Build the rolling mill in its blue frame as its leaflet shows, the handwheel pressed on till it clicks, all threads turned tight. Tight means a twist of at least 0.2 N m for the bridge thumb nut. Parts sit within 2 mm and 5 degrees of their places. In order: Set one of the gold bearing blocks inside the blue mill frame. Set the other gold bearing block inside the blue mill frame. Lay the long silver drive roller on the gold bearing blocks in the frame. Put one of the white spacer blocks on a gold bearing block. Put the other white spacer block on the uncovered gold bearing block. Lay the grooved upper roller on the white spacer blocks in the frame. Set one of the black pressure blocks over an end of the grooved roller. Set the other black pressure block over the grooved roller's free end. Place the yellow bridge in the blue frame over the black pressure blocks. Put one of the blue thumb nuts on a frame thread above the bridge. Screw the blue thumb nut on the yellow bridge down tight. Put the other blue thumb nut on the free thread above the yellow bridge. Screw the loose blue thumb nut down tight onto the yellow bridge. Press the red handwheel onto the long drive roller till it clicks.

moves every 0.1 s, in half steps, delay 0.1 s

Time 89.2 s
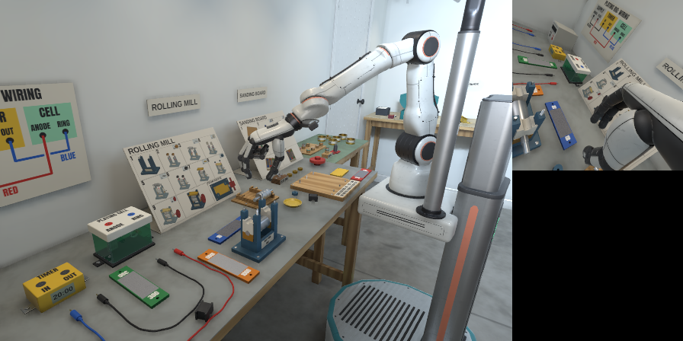C520 R505593492483598499402483499047t521532677i534600678m509601678r486557594l470556584e638491524

R510522563502534506500
R510524569504538504500
R510524569504538504500
R511530573504538504500
R510534571504538504500
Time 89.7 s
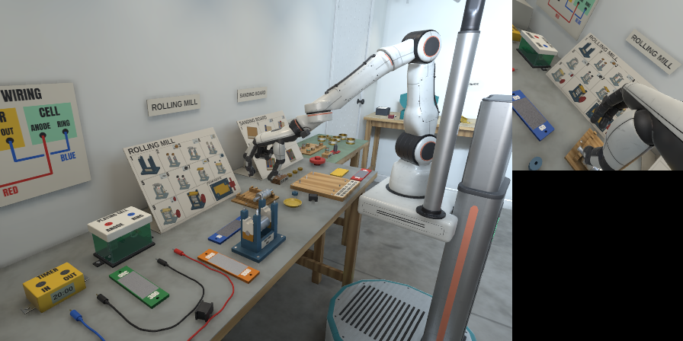C520 R507599510479598506407478531047t521532677i534600678m509601678r486557594l470556584e639491525

R510540569504536504500
R509540556504528502500
R505536533504518502500
R503526516
R502512506503504500500
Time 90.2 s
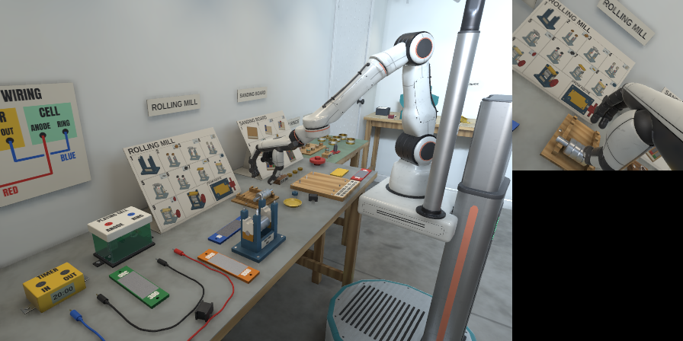C520 R509609526479597514420475555047t521532677i534600678m509601678r486557594l470556584e632493523

hold
R503498500500500500500
hold
hold
R503516497
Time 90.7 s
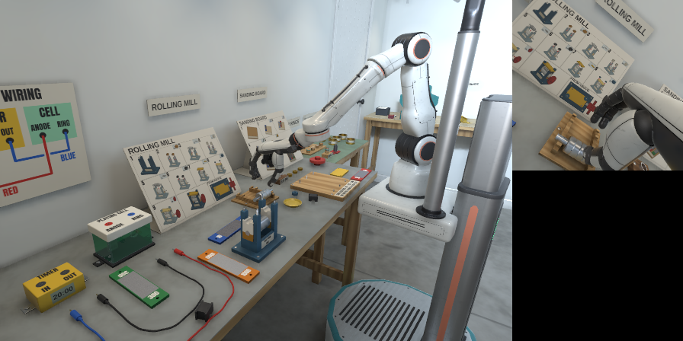C520 R509610527479597515421474556047t521532677i534600678m509601678r486557594l470556584e631493523

R505532493
R505548493
R503556497
R501548499500500500500
R501534501
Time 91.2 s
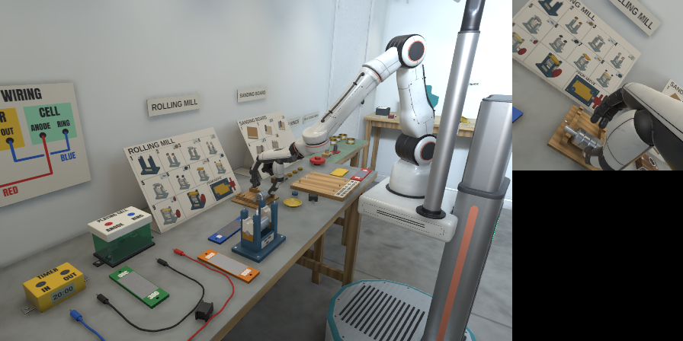C520 R509620525479597515421474556047t521532677i534600678m509601678r486557594l470556584e625495521

R501520501
R501512501
hold
R503498500
hold
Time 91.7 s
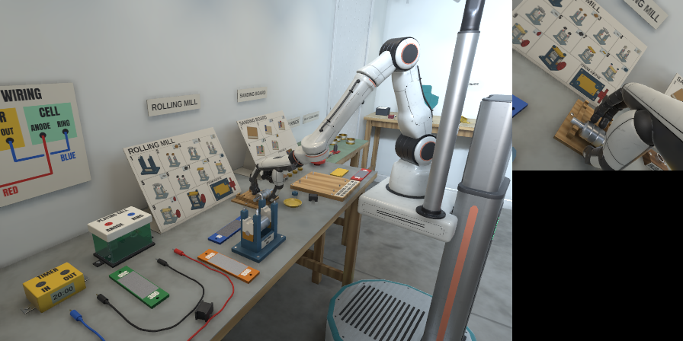C520 R509626525479597515421474556047t521532677i534600678m509601678r486557594l470556584e620497520

hold
Rt500503500i500496500m500497500
Rt500505500i500494500m500495500
Rt500505500i500494500m500495500
Rt500504500i500494500m500495500
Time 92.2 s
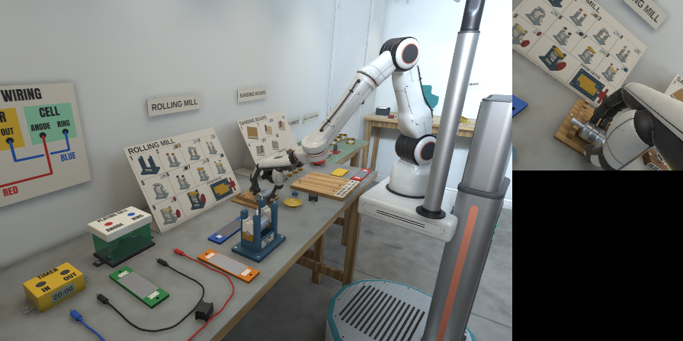C520 R509626525479597515421474556040t521535677i534596678m509597678r486557594l470556584e620497520

Rt500504500i500494500m500495500
Rt500504500i500498500m500495500
Rt500499500m500499500
Rt501516496i498489497m500493497r500500498l500500499
Rt503534489i497481494m499485493r500500496l500500496
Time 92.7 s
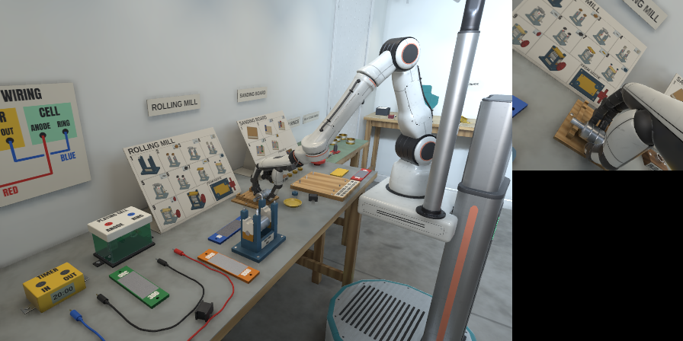C520 R509626525479597515421474556034t522538677i534593679m509593678r486557594l470556584e620497520

Rt505547481i496474491m499478490r500500496l501501496
Rr500500496l501501496
Ri496474491m499478491r500500496l501501497
Rr500501496l501501497
Rr500501496l500501497
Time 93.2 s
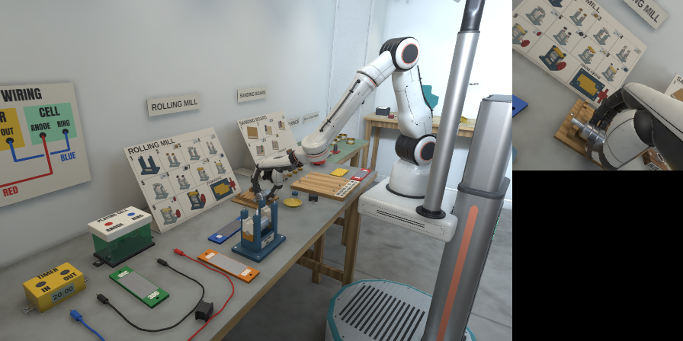C520 R509626525479597515421474556029t522541676i534591678m509592677r486557588l470557579e620497520

hold
R501496501r500501496l500501497
R501488501
R501474499r500501496l500501497
R501456489
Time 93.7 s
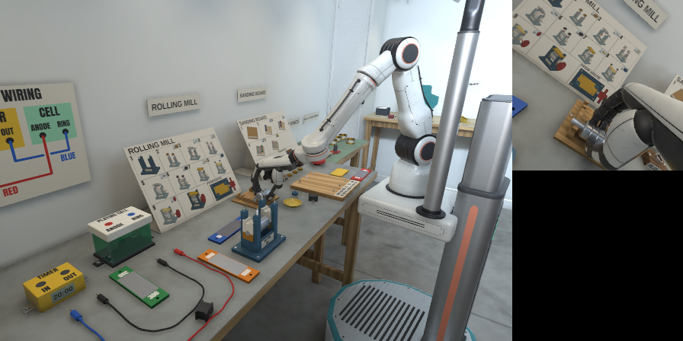C520 R509625525479597515421474556029t522541676i533591678m509591677r486558582l469559574e621497520

R502442475r500502498
R499430453
R497426433
R498432419r499502499
R497440412
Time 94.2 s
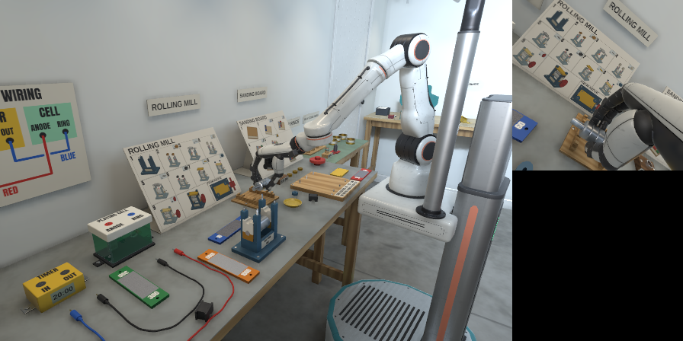C520 R509609514479597515422474556029t522541676i533591678m509591677r486560580l469559573e629494520

R495444410
R497448409
R497450406
R496454405
R494456406
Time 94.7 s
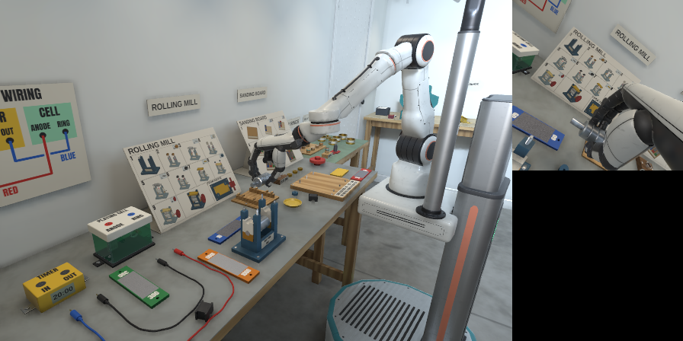C520 R507597491479597515422474556029t522541676i533591678m509591677r486561579l469559573e629495514

R496460405
R494464403
R495470401
R496484405
R497500412
